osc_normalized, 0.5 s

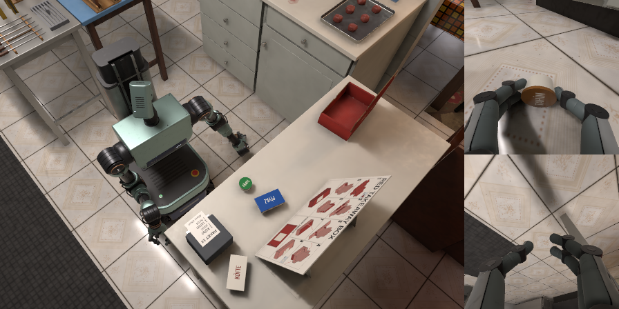R 397 -253 332, 29 -12 -95, 49 87 4, 25, tips 0 -22 146, 12 21 147, -12 21 147. L -24 572 22, -75 39 -53, 46 89 0, 45, tips 0 27 145, 12 -31 147, -12 -40 147. Base. Camera 952 -272 2024, -38 31 -87, 62 78 1

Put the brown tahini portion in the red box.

[0.000, 0.000, 0.000, 0.000, 0.000, 0.000, 0.60, 0.000, 0.000, 0.000, 0.000, 0.000, 0.000, 0.000, 0.000, 0.000, 0.000, -0.024, 0.014, -0.003, 0.005, -0.017, 0.14, 0.000, 0.048, 0.001, 0.000, -0.025, 0.001, 0.000, 0.020, 0.002, 0.000, 0.000, 0.000]
